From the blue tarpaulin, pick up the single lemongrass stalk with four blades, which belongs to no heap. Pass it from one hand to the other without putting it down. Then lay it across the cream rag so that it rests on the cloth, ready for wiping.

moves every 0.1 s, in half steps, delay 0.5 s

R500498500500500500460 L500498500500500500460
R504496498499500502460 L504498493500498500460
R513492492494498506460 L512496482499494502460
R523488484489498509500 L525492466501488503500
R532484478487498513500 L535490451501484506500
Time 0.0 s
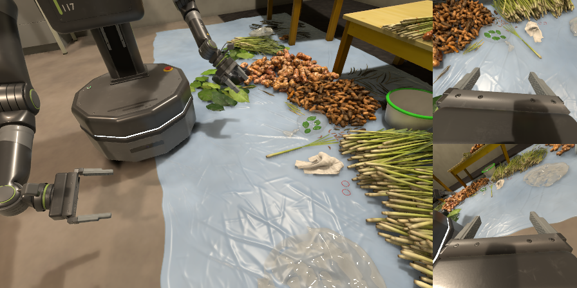C543 R417622337590535527515534407110e348573386 L518627480567568470459500409110e455550551

R539480473483496518460 L544488438501480506460
R548476467481494521460 L551486428501476506460
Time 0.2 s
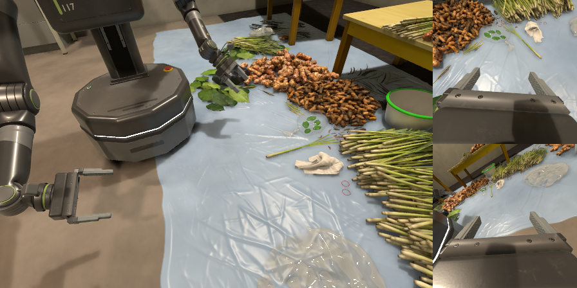C543 R417622337590535527515534407110e348573386 L518627480567568470459500409110e456549551

R552474462480496523465 L556484424500474507462
R552472462477496523500 L556484424500472507500
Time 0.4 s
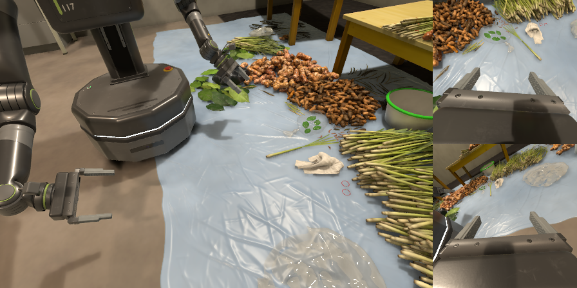C543 R419621336588538527514532406106e349573385 L520627477567569473462500407109e457551550

R551472464477494523500 L554482423500472507500
R551472464478494522500 L555482421500474507500
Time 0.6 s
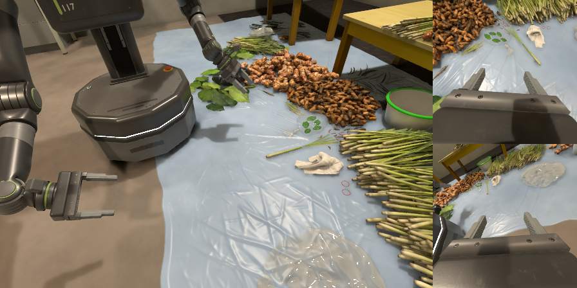C543 R423620333586545525514528405077e352572384 L525626471567570477469499405080e462555547

R544476467481496521500 L554484423500474507500
R535478473483496518500 L554482423501474506500
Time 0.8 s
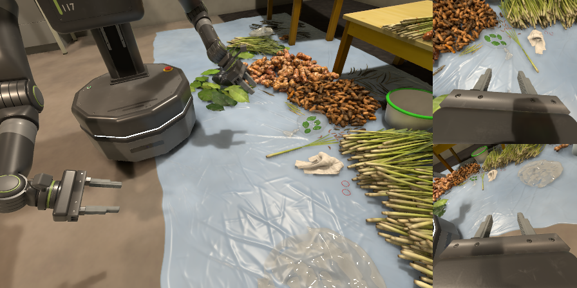C543 R429617329581553523514521403048e356570382 L531624463568572484478499402051e469561540

R528482480487498513500 L552482422501474506500
R520486485491498511500 L551482424500474507500
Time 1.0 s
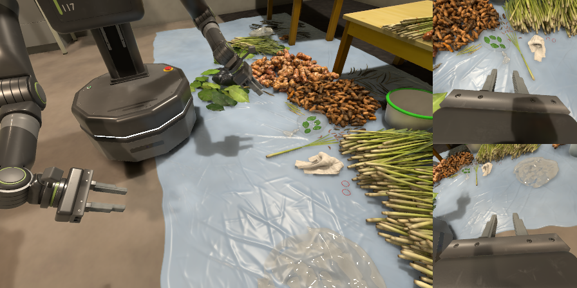C543 R435614325576562520514514402035e361567380 L537623455567574491489498401034e478566531

R513492492494498506500 L546484432500476507500
R504494498 L539486442499480504500
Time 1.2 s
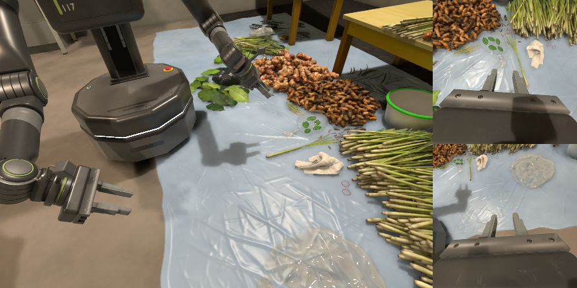C543 R440611321570570516515508401035e367562377 L543621446565576498498498400034e486571520

L531488453501484503500
L522490467501488503500
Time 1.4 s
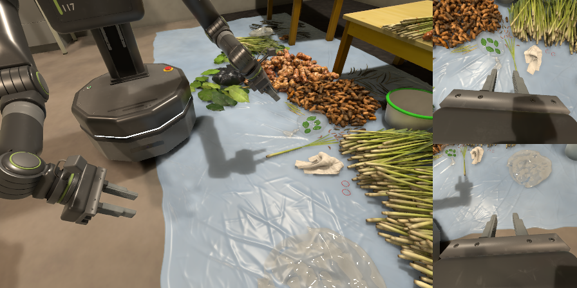C543 R444609318565575513516503401035e372558374 L549619437563577505509499400034e492573508

L513494480499494502500
L504496493
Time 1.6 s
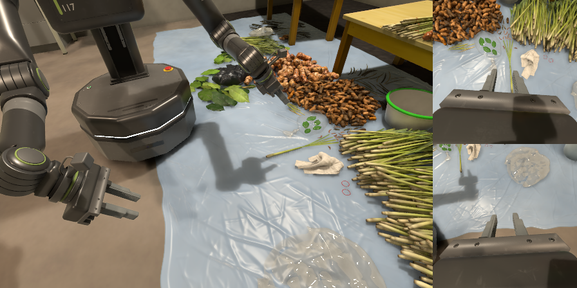C543 R446608316562578511517500401035e375555373 L555618429560579511518499402034e498574495

hold
hold
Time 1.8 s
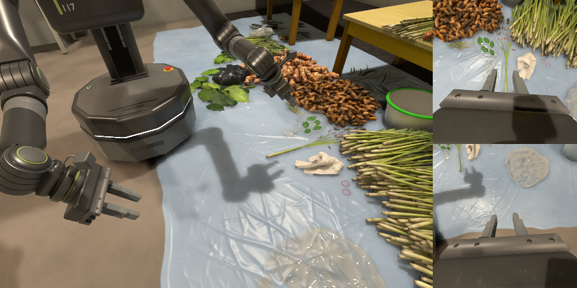C543 R446608316562578511517500402035e376555373 L558617424558580514524500403034e502574485

hold
hold
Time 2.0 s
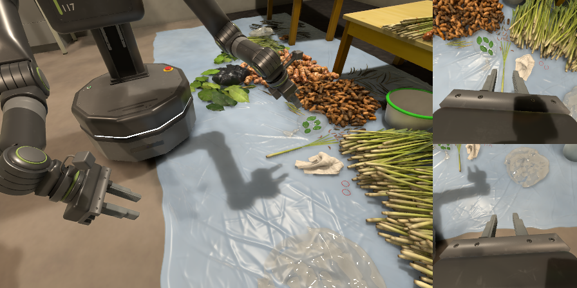C543 R446608316562578511517500402035e375555373 L561616420556581518530501404034e504573479

hold
L499496502
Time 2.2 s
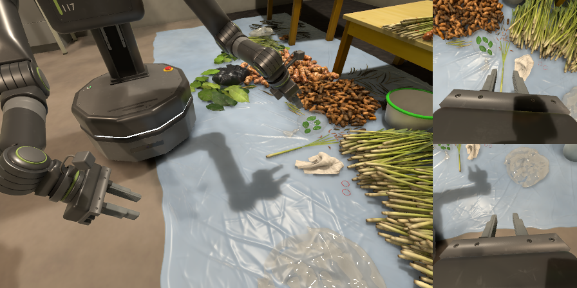C543 R446608316562578511517500402035e375555373 L562616419556581518530500405034e504573478

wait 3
R499500502 L500500500
R499508502e501508498 L500508500e498512496
R499520502e501522498 L498520499e499526497
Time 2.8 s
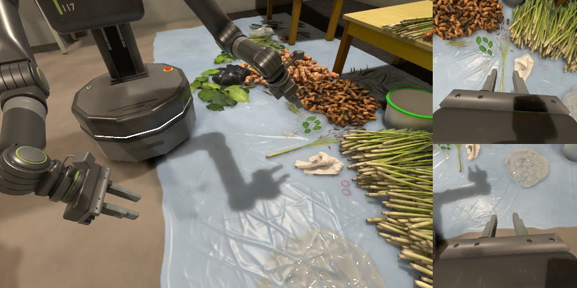C543 R446608316562578511517500401035e375555373 L562616419556581517529500404034e504573478

R499532502e501534498 L497530501e499536497
R499538502e501536498 L500538500e498542496
R499546502e502536497 L500548500e496544495
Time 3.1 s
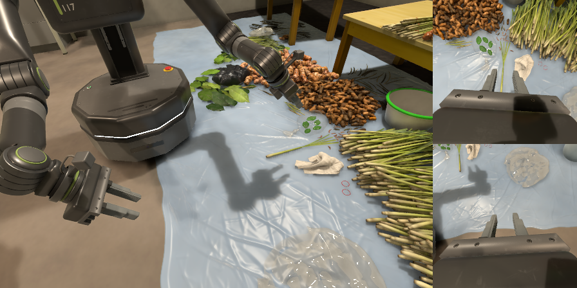C543 R446608316562578511517500401035e375555373 L562616419556581517530500404034e504573478

R500550500e503534495 L500550500e495544497
R500542500e502536497 L500542500e497542498
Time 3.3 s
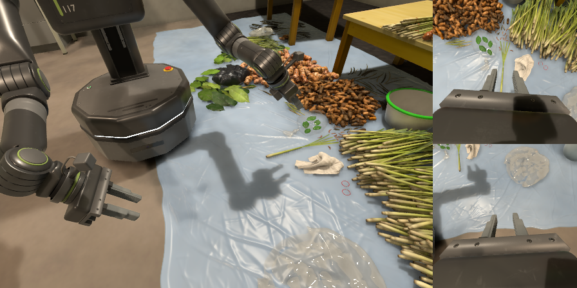C543 R446610316562578511517500401035e375556373 L562618419556581517530500404034e504574478

R499536502e501538498 L499536502e499542497
R499538502e501538498 L499536502e499542497
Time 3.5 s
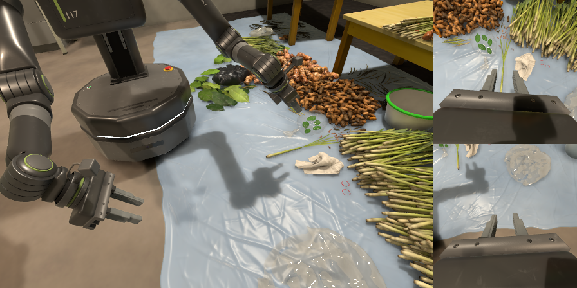C543 R446614316562578511517500401035e375560373 L561622419556581517530500404034e504578478

R499540502e501538498 L500538500e499542497
R500536500e501538498 L500536500e499542497
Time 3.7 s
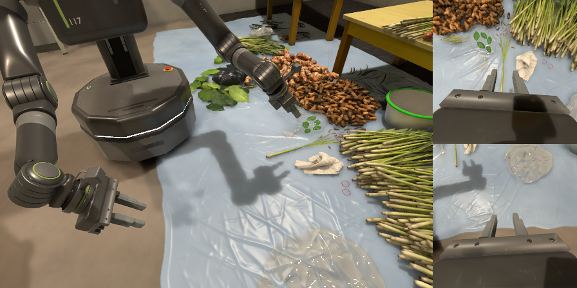C543 R446620316562578511517500401035e375564373 L562628419556581518530500404034e504582478

R499536502e501538498 L498536499e499542497
R499538502e501538498 L500538500e498542496
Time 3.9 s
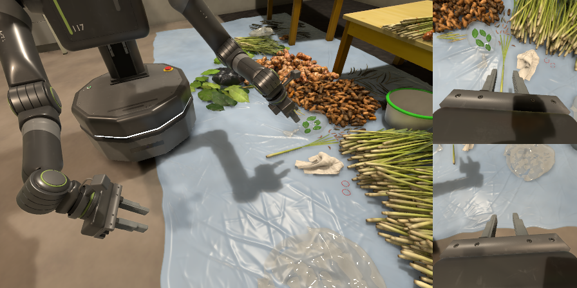C543 R446625316562578511517500401035e376568373 L562632419556581517530500404034e503587477

R499540502e501538498 L500540500e498542496
R500540500e501538498 L500540500e499542497
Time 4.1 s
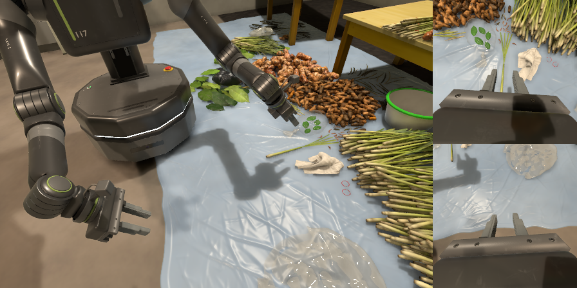C543 R446629316562578511517500402035e376573373 L562637420556581518530500404034e504592478

R500538500e501538498 L500538500e499542497
R499538502e501538498 L500536500e498542499
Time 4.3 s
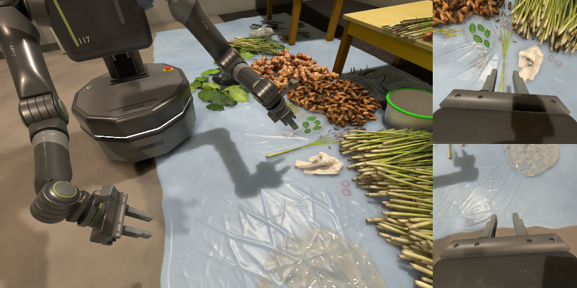C543 R446634316562578511517500401035e376577373 L562641419556581517530500404034e504596478

R499538502e501538498 L500536500e498540499
R499536502e501538498 L499536502e498540499
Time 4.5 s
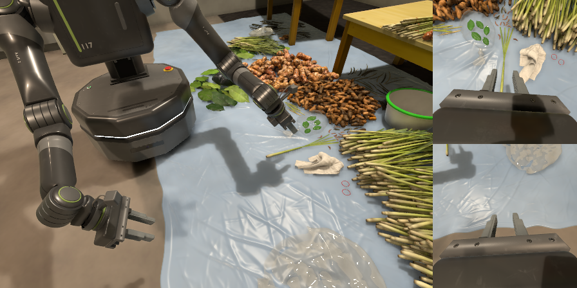C543 R446638317562578511517500401035e376582373 L562646419556581518530500404034e504601477

R500534500e501538498 L499536502e498540499
R500534500e501538498 L500534500e501540498
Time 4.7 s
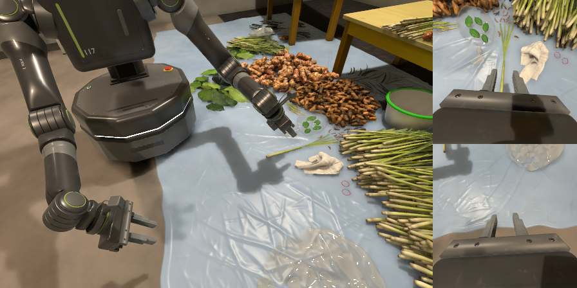C543 R446643316562578511517500401035e376586373 L562651419556581517530500404034e503605477

R499530502e500540500 L500528500e503540499
R497518501e500534500 L500518500e503530499
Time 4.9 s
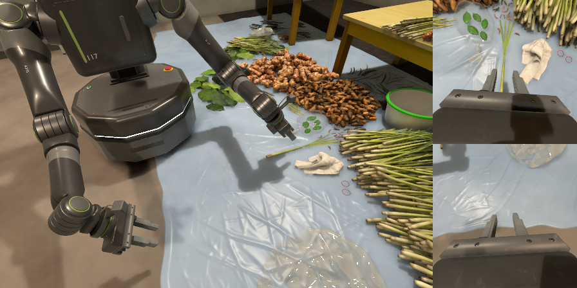C543 R446647317562578511517500402035e376591373 L562655419556581517529500404034e504610477

R497508501
R500500500
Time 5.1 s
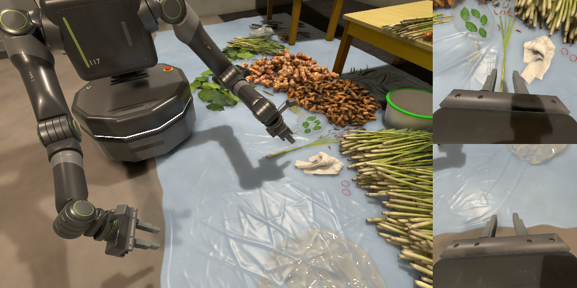C543 R446652317562578511517500401035e376595373 L562659419556581517530500404034e504614477

hold
hold
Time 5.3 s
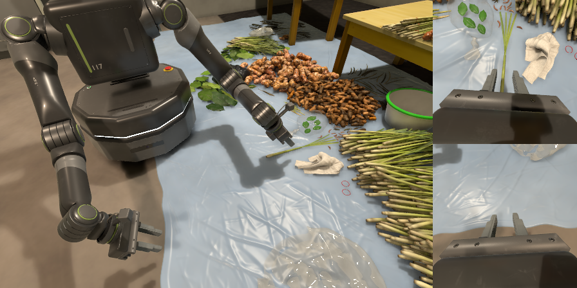C543 R446656316562578511517500401035e376600373 L562663419556581517530500404034e504619478

hold
L505514503
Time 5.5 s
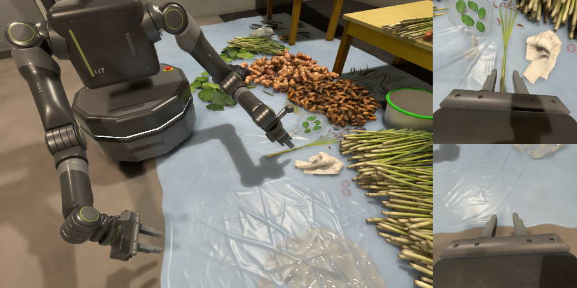C543 R446657316562578511517500402035e375604373 L562665419556581517529500404034e504622478

L513528506
L521536509
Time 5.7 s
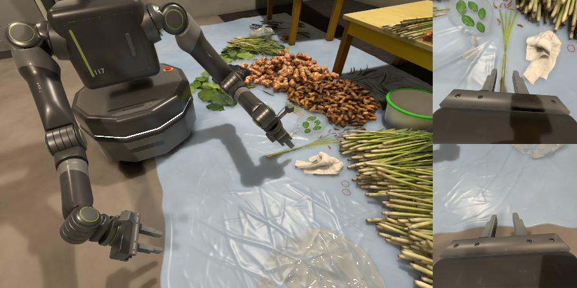C543 R446657316562578511517500401035e375604373 L562665419556581517529500404034e504622478

L523540508500502500500
L522538507
L518530505498502499488
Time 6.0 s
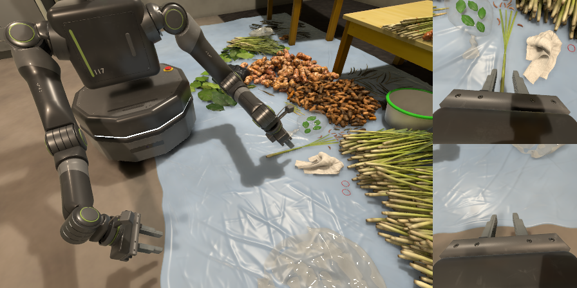C543 R446657316562578511517500401035e375604373 L562665419556581517529500404034e504622478

L512520503
L508514503
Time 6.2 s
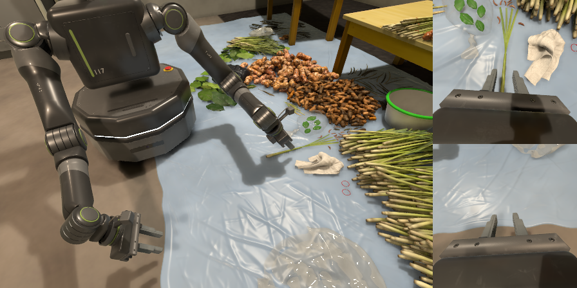C543 R446657316562578511517500401035e375604373 L563668420556581518530500404034e504622478

L506510502
hold
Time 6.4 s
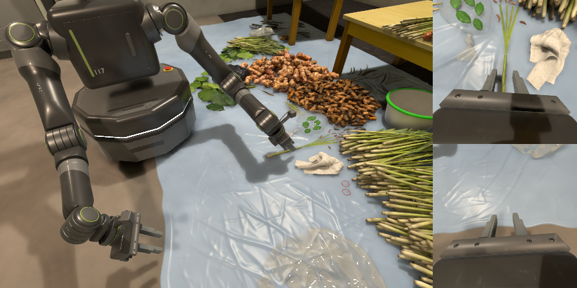C543 R446657316562578511517500401035e375604373 L566673421556581517529500404034e504623477

L503510502
hold
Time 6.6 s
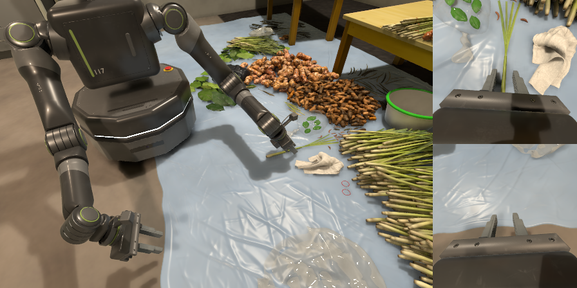C543 R446657316562578511517500401035e375604373 L568677422556581517528500404034e504623477

hold
hold
